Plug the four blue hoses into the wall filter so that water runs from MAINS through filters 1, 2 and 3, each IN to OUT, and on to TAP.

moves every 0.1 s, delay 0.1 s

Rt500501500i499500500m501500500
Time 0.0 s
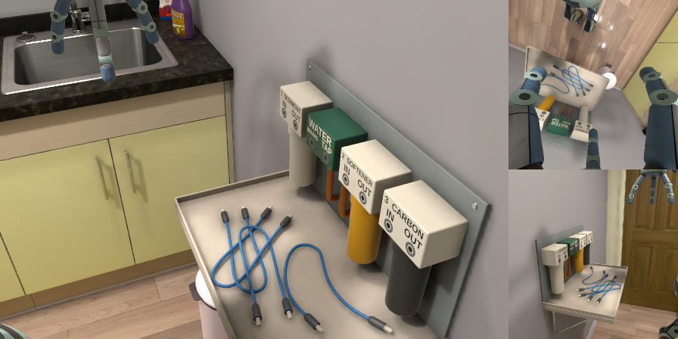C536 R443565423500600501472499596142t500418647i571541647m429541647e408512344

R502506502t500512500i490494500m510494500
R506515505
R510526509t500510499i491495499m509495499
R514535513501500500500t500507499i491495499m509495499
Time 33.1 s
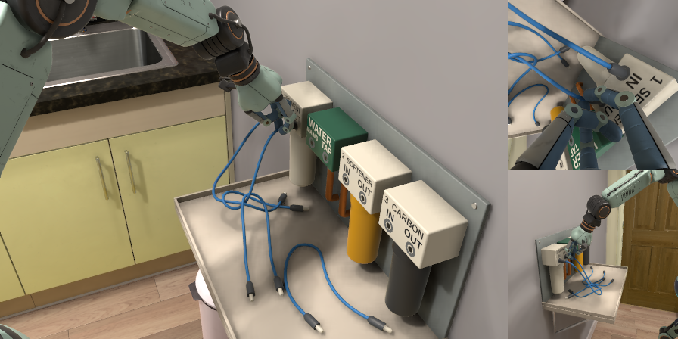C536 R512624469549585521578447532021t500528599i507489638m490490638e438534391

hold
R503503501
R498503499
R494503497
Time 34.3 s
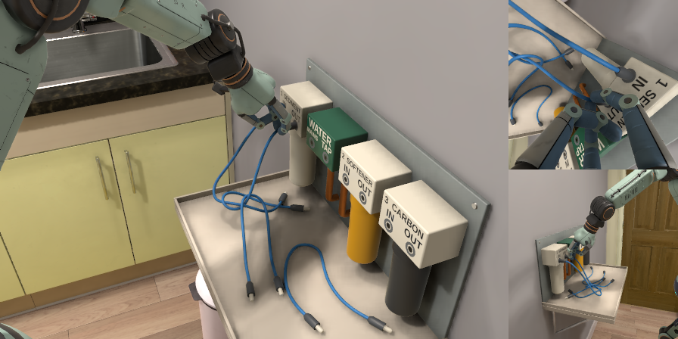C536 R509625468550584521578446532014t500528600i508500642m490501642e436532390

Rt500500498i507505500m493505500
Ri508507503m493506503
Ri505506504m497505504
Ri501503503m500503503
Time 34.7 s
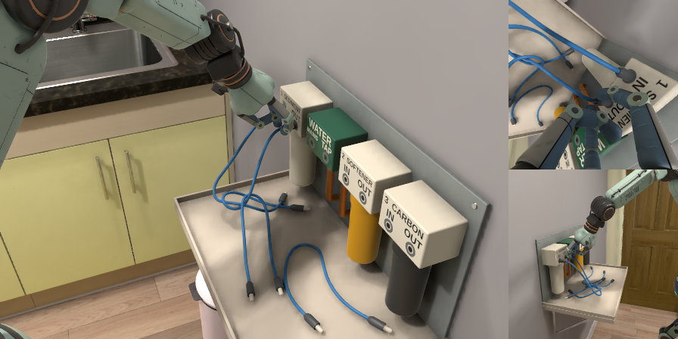C536 R508625468550584521578446532027t500528600i516506642m482506642e436532390

Ri500502502m501502502
Rt500500501
Ri500501501m500501501
Rt500500502
Rt500500502m501500501
Rt500501502
R499499499
R496493496
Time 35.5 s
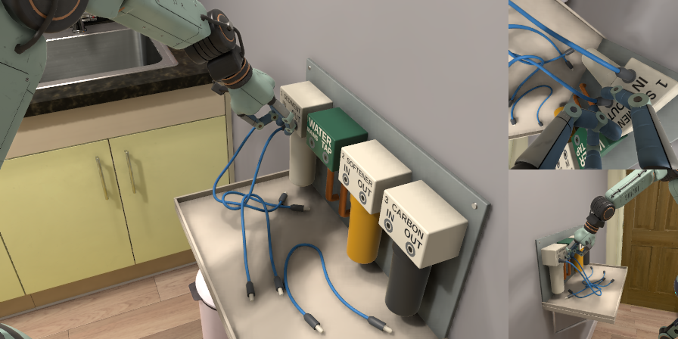C536 R508625468550584521578446532031t500528602i518511646m482511647e436532389

R493486491500499500500
R496482481499495501500
R502483472497491502500
R509489468496487503500
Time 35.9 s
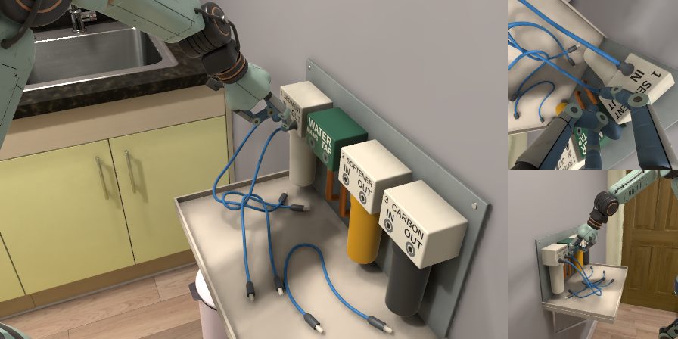C536 R507619462548585523577447536031t500529602i518511646m482510647e433526382

R513496469495485504500
R515503472496484504500
R516508473496483504500
R514513475496482503500
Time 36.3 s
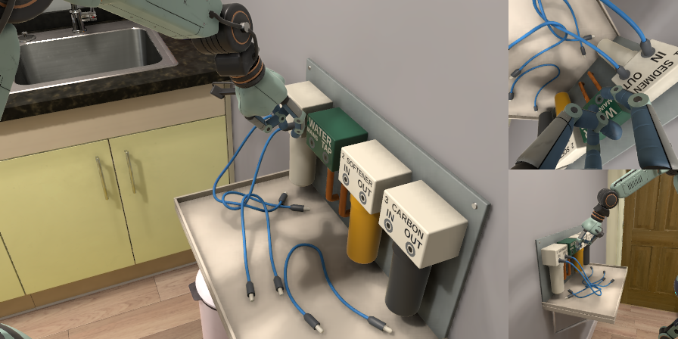C536 R512619449538588527569453556031t500529602i518511646m482510647e436525374

R512518479497482503500
R509525485497482503500
R507531489498482503500
R504537493498482502500
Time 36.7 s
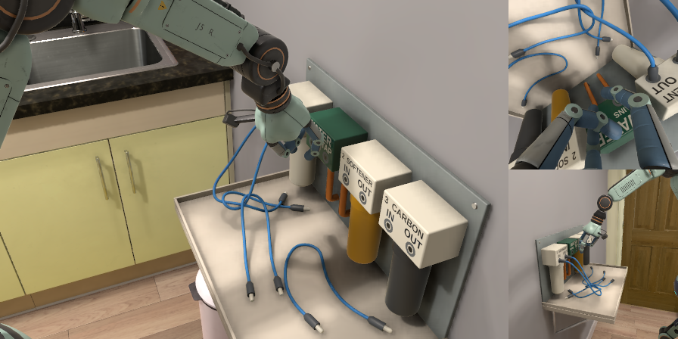C536 R517628441526591532552459575031t500529602i518511646m482510647e443528374

R502540499499483502500
R499541507499482502500
R497540515500482502500
R495536525501484502500
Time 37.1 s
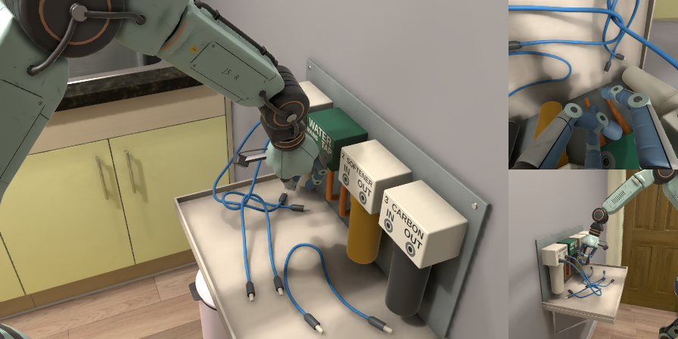C536 R517643441515592535535462586031t500529602i518511646m482510647e451535377

R494532534501486501500
R493526540501490500500
R492520541500494500500
R492514536500497500500
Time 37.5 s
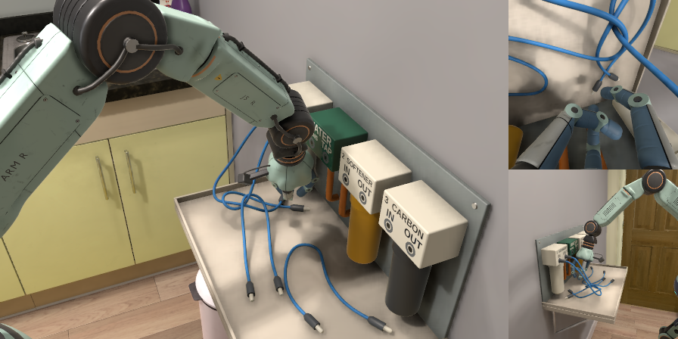C536 R514658457505592538516462591031t500529602i518511646m482510647e458549390

R493511531
R495507523501500500500
R497504516
R499502509
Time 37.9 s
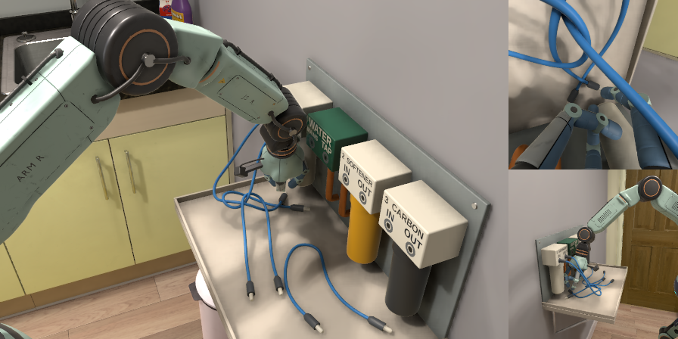C536 R511663470504592538515462591031t500529602i518511646m482510647e458555396

hold
Rm499504500
R500500501m499507500
Rm498509500
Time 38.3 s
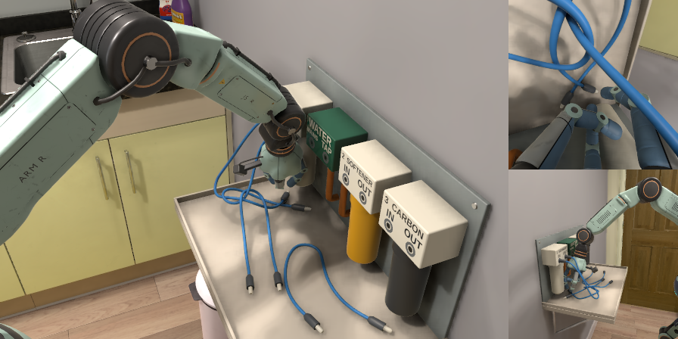C536 R511663471504592539515461591030t500529602i518511646m482508646e458555396

Rm498512501
Rm497514502
Rm498515503
Rm499514503
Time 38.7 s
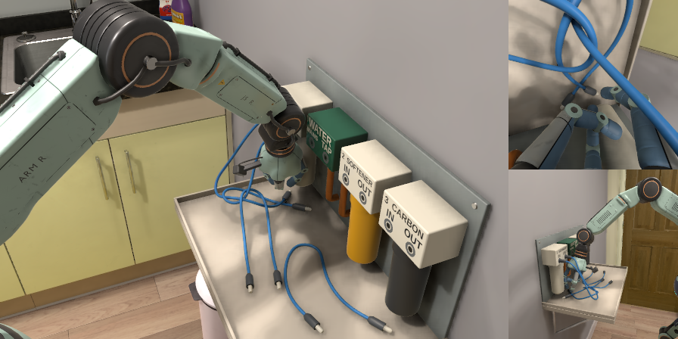C536 R511663471504592539515461591031t500529602i518511646m482509645e458555396

hold
R501500503m499513502
R502505504501502499500m500512501
R504510504502506498500
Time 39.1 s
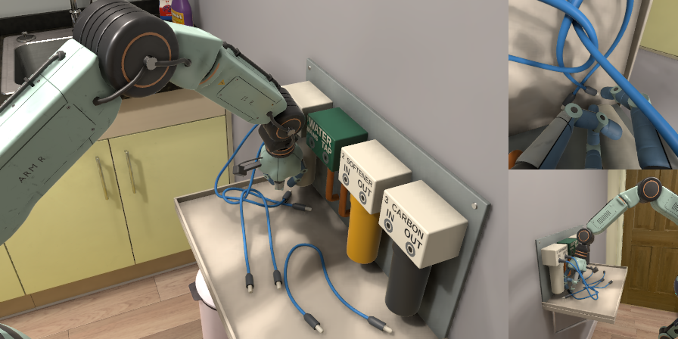C536 R511663470505592539516461591031t500529602i518511646m483511647e458555396

R504513504502510498500m498511501
R504513504503512497500
R503513503503511497500
R502513502502508499500
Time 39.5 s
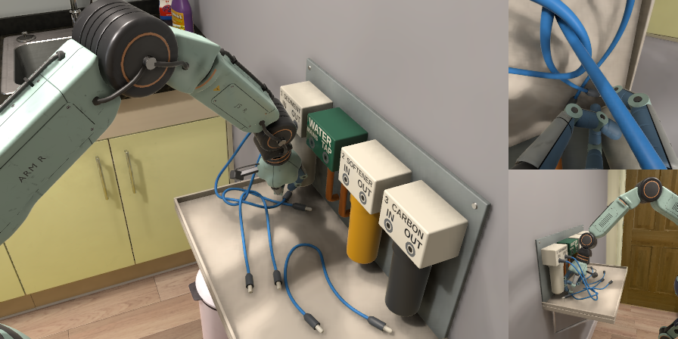C536 R512668471515590542529456585030t500529602i518511646m486513646e458556397

R501512502501504500500
R501511502
R501507502500500500500
R501503501m500507500
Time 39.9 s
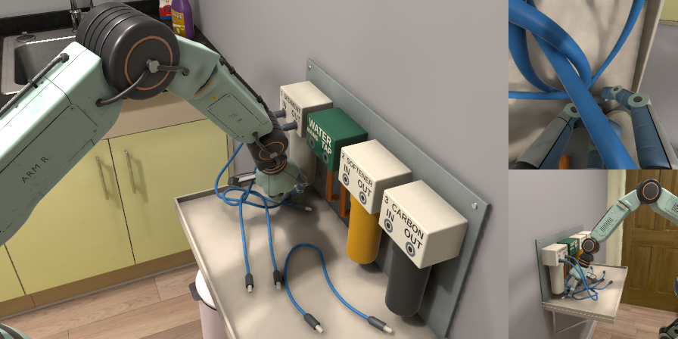C536 R512673472518589542534454582034t500529602i518511646m482518648e458558399

Rm500508500
Rm500508500
Rm500508500
Rm499509500
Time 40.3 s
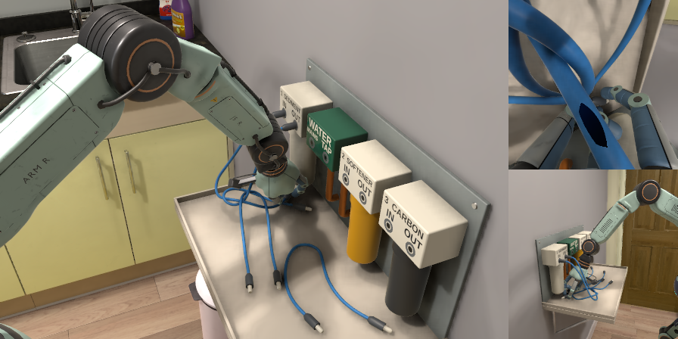C536 R512673472518589543534454582035t500529602i518511646m482520648e459558399

hold
Rm499509500
Rm500510500
hold
Rm499510500
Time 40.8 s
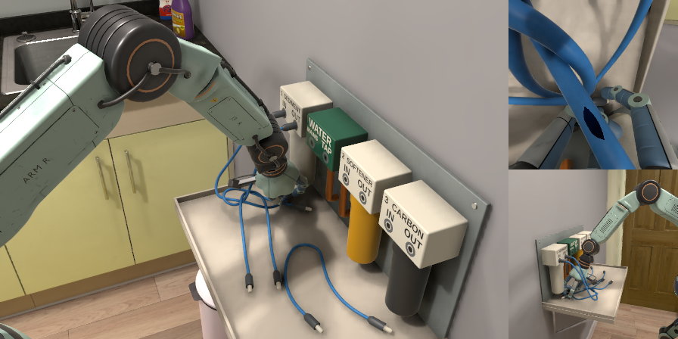C536 R512673472518589543534454582036t500529602i518511646m482521648e459558399

R501498502m499510500
hold
R501498502m499511500
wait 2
Ri494496501m494499499
Rm503489501
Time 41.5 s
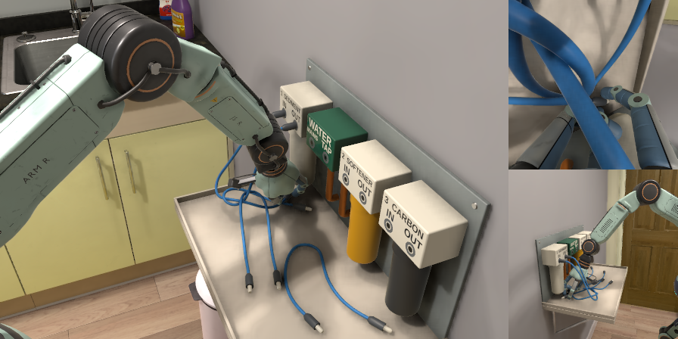C536 R512673472518589543534454582035t500529602i518510647m481521648e459558399

R501498501i494496501m502489502
Ri494496499m503492501
hold
hold
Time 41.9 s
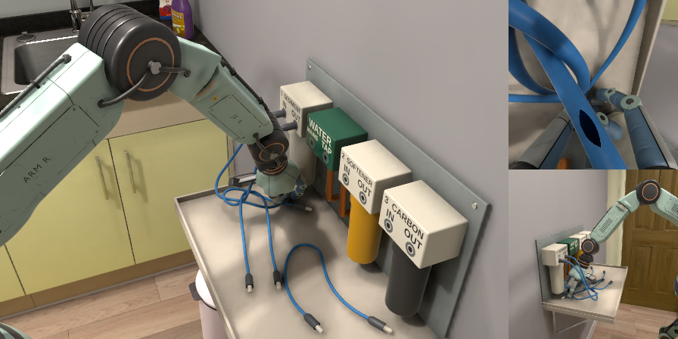C536 R512673472518589543534454582026t500529602i511506647m482510650e458558399

Ri497499499m501497500
Ri496499499m501495500
Ri494500499m502494500
Rm502494499
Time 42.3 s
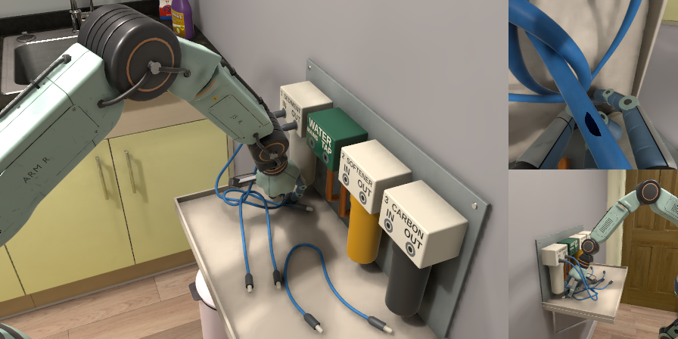C536 R512673472518589542534454582023t500529602i509504647m481507650e458558399

Ri495501499m503494499
Ri497501499m503493499
Ri499501499m503493499
hold
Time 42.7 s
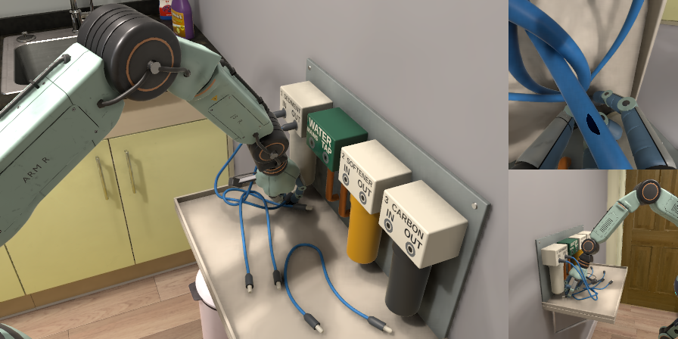C536 R512672472518589543533454582022t500529602i506505646m480503651e458558399

Ri503500500m503493498
Ri505500501m503492499
Ri505500501
Ri502500501m502492499
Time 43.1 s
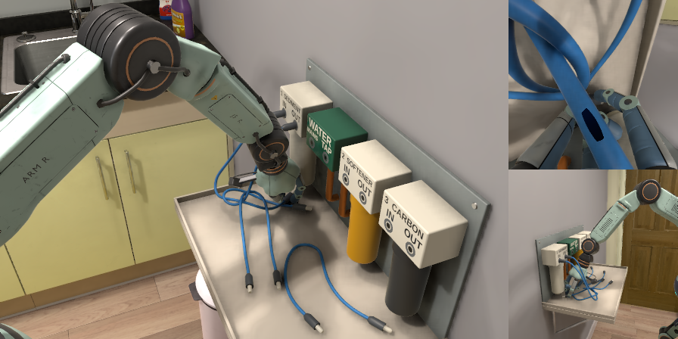C536 R513672472518589543533454582024t500529602i511505647m481500651e458557399

Ri499500500m502491498
Ri497500500m502491498
R497503497m502491498
R494503494m502491498
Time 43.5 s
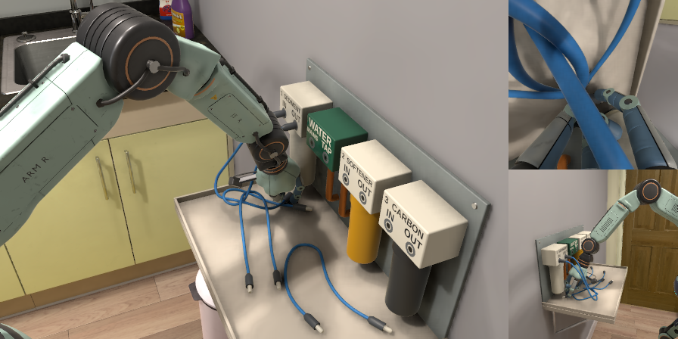C536 R513672472518589543533453582023t500529602i510505647m481499652e458557399

R492503492
R493504493m502490497
R495504495
hold
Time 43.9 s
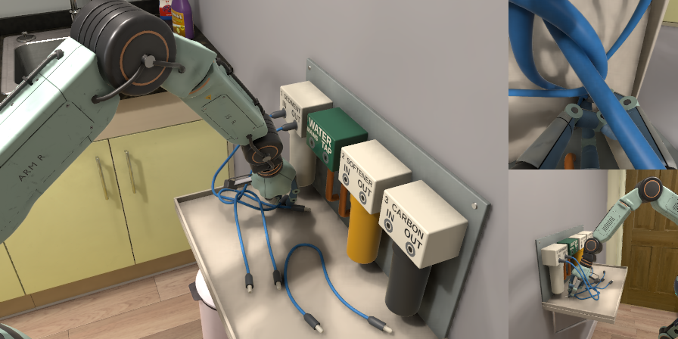C536 R510672469519588543533453582023t500529602i509505647m481498652e457555397

hold
hold
R499504500t500499498
Ri504503500m498499500
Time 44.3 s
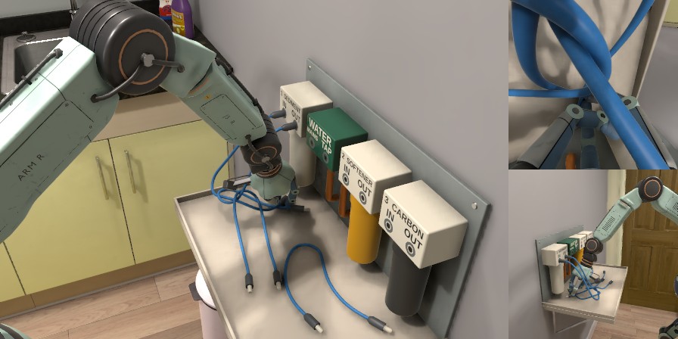C536 R510672469519588543533453582022t500529602i509505647m481497652e457555397

Ri506504499m496508500
Ri506504500m499513501
Ri506503499m500514500
Rt500500501i508504500m499514500
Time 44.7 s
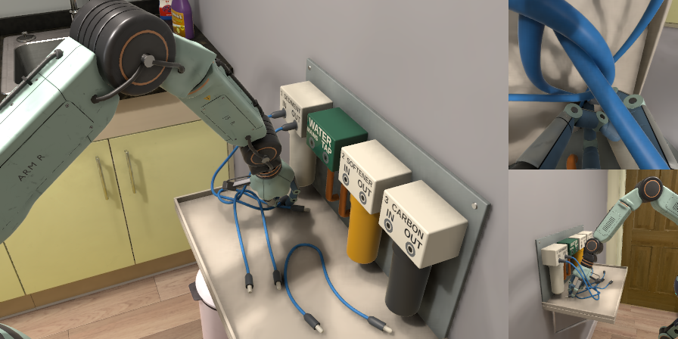C536 R510672469518589542533454582027t500528600i514508647m481505652e457555397

Rt500500502m496504499
Rm495500499
Rm496499498
Ri501501500
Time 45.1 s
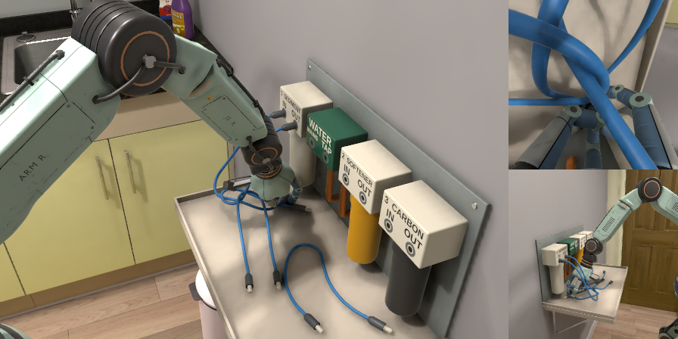C536 R510673469518589542533454582036t500528602i521512646m478512651e457555397

Rm499501498
Rm501501498
Rm502500497
hold
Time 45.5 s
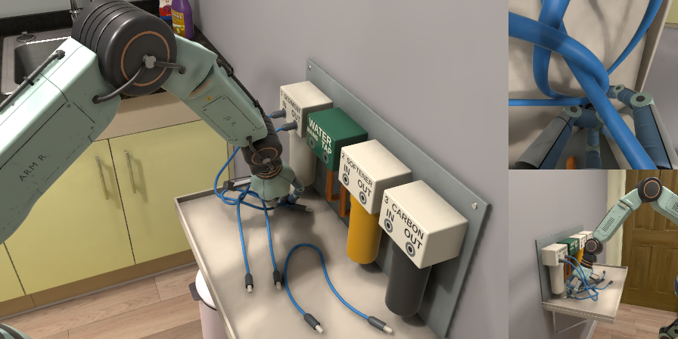C536 R510673469518589542533454582036t500528602i521512646m478512648e457555397

hold
R502500501
R503501502
R503501502
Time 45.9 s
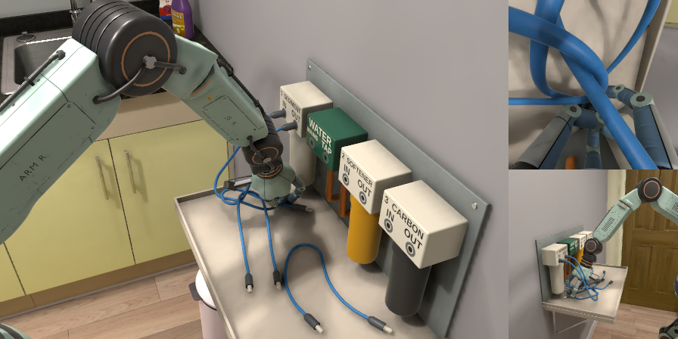C536 R510673469518589542533454582036t500528602i521512646m479512647e458556398

hold
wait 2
Ri494496501m506497501
hold
Ri494496501m506497501
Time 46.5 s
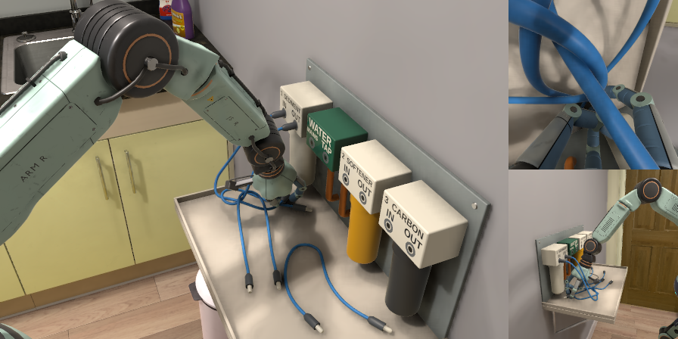C536 R511673470518589542533454582032t500528602i519511647m481511647e458556398

Ri493496500m507496500
Ri492496499m508495499
hold
Ri492496498m508496498
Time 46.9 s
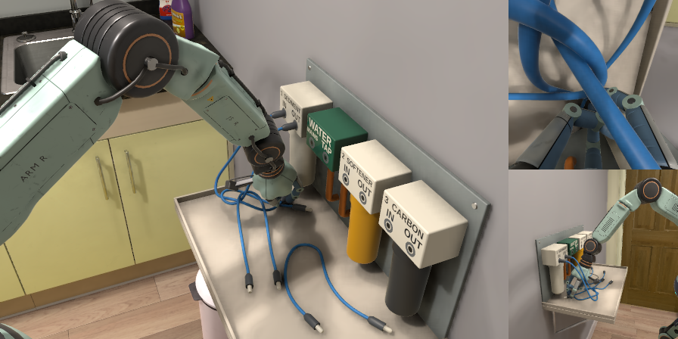C536 R511673470518589542533454582023t500528602i513507648m486508648e458556398

Ri489495496m512495495
Ri488496495m513495494
Ri485496493m515495492
Ri484497492m516497492
